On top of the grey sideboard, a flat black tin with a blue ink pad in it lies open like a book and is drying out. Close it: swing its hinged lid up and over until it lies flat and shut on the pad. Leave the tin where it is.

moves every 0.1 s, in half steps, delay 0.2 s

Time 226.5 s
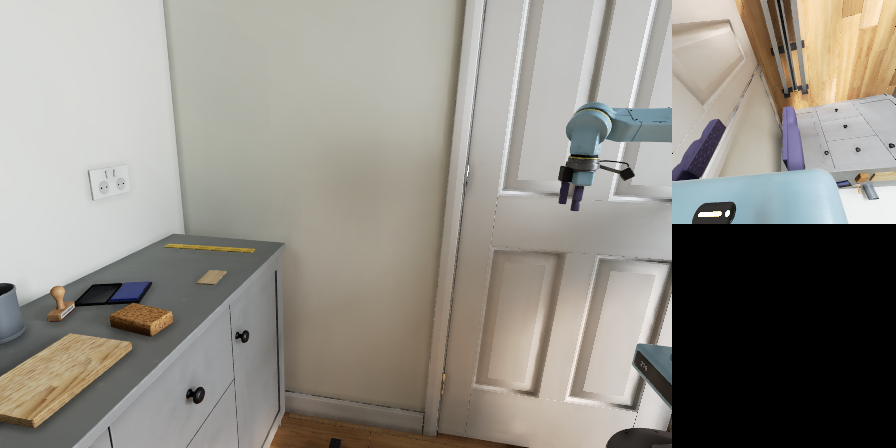C516 R647553477500600500480500402072e727509461

hold
B501500500
B505500500
B510500500
B516500500
B521500500
B526500500
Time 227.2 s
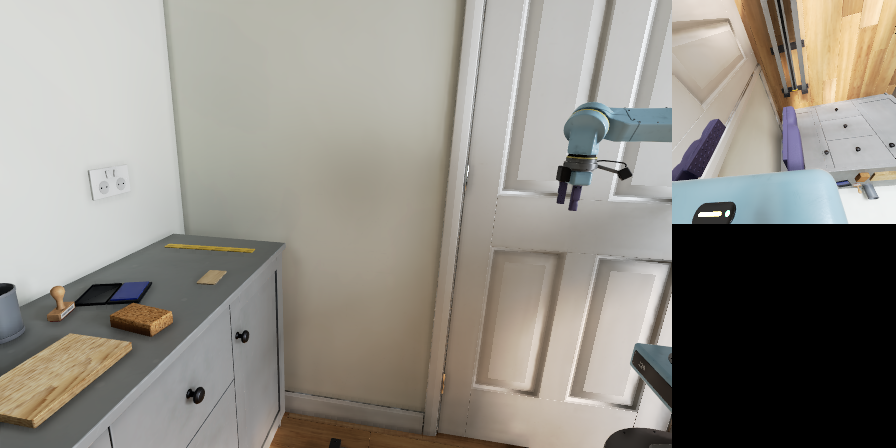C516 R645553477500600500480500402072e725509461

B531500501
B535501501
B539501500
B544500500
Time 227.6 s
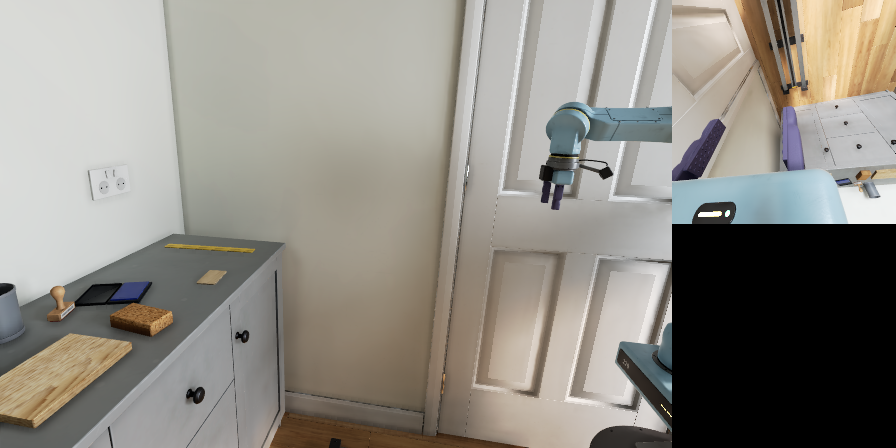C516 R632553480500600500480500402072e710509464

B548500501
B551500501
B555500501
B559500500
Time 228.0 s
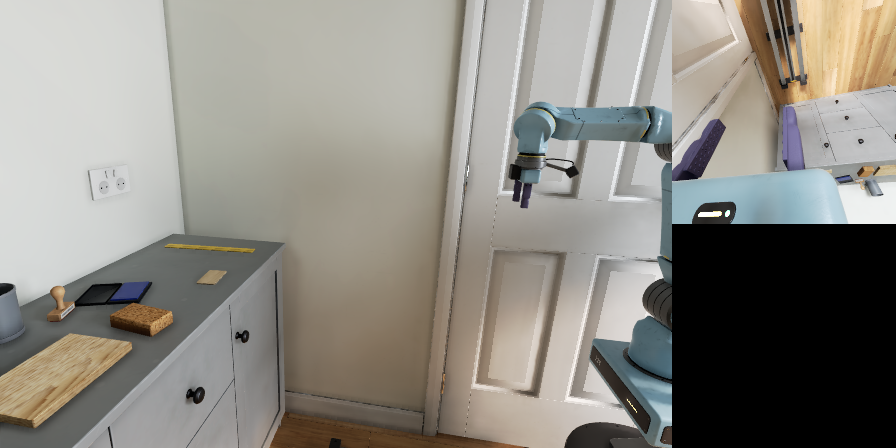C516 R613553483500600500480500402072e690509468

B561500500
B563501501
B565501501
B569500501
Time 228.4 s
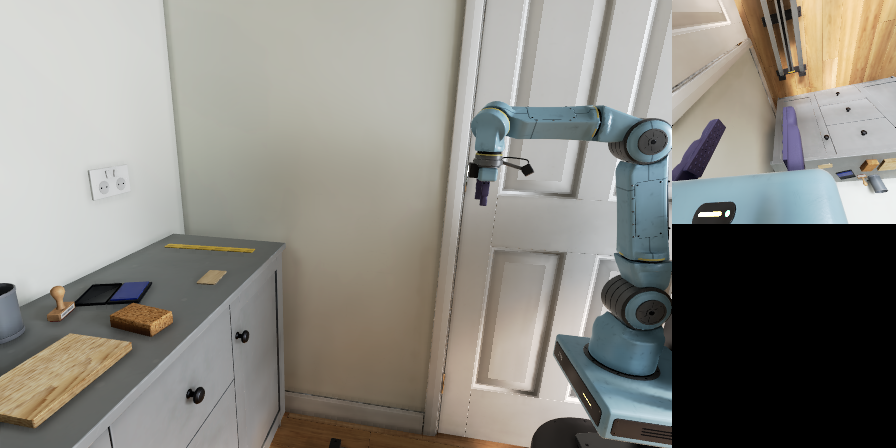C516 R591553488500600500480500402072e671509472

B571499501
B572500501
B571501501
B571500501
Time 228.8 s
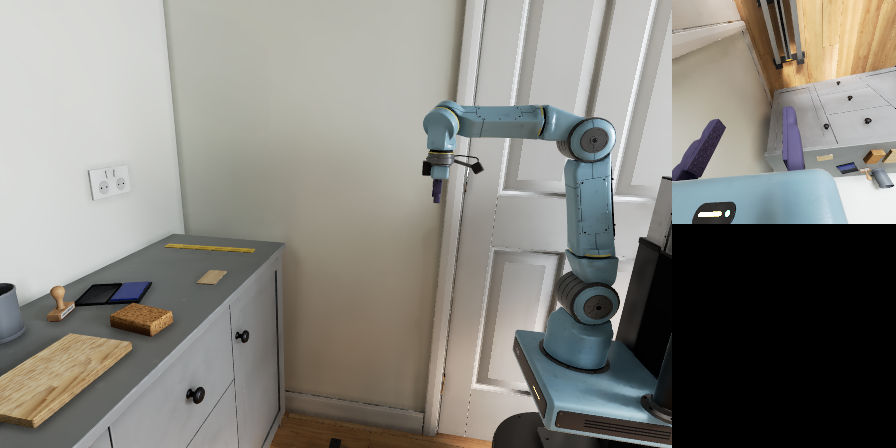C516 R562553493500600500480500402072e642509478

B572499501
B572499500
B571500500
B570500501
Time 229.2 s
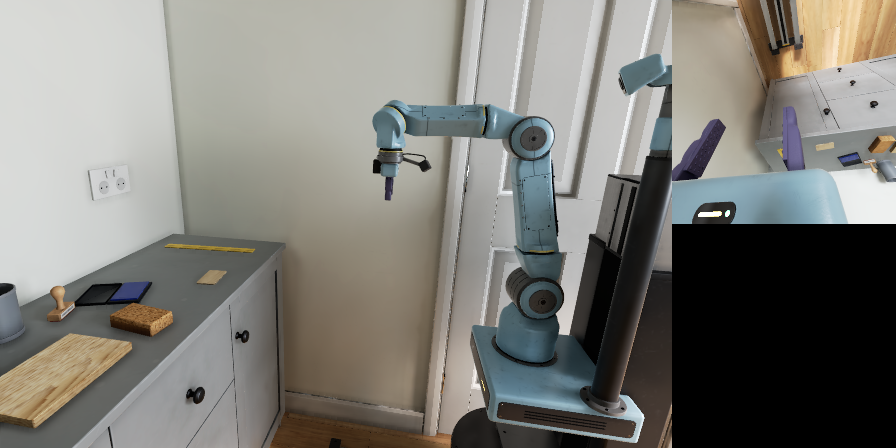C516 R531553499500600500481500402072e611509484

B569500501
B567500501
B566499501
B564499501
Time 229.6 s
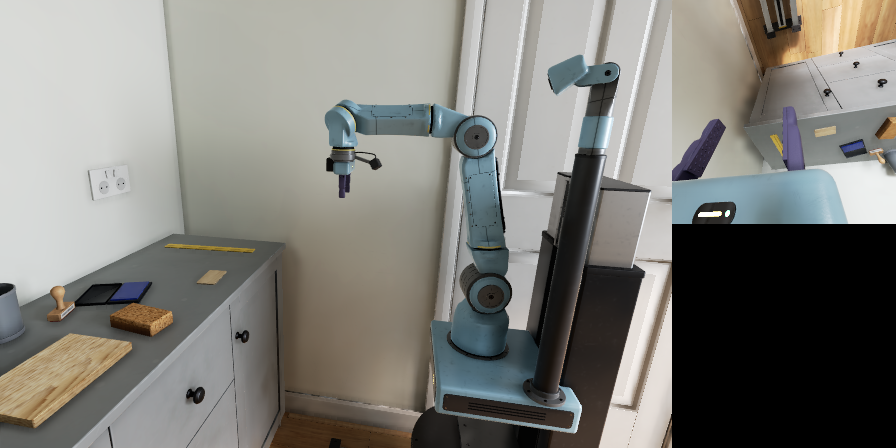C516 R501553505500600500481500402072e581509490

B559500501
B557500501
B554500500
B550500500
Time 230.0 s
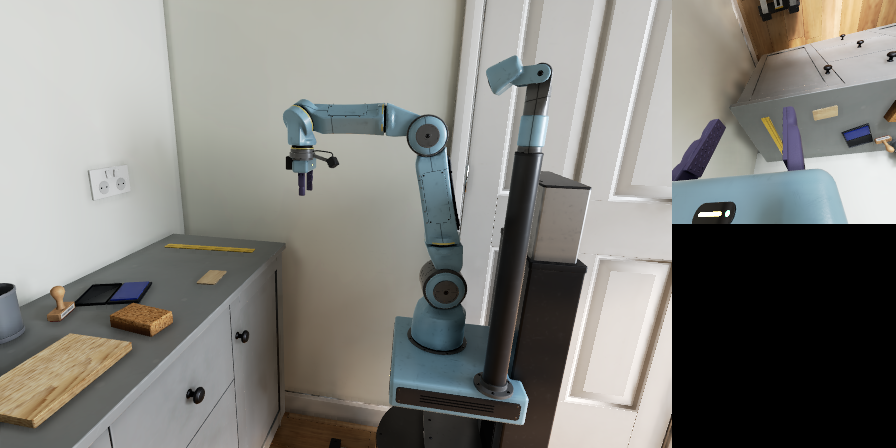C516 R471553510500600500481500402072e548509496

B547499500
B543499501
B538500501
B533500500
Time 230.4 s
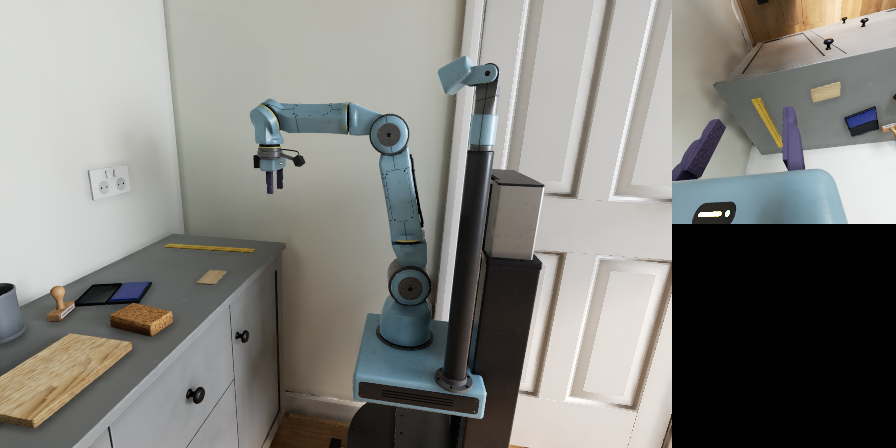C516 R449553515500600500481500402072e527509500

B529500500
B524500500
B519499500
hold
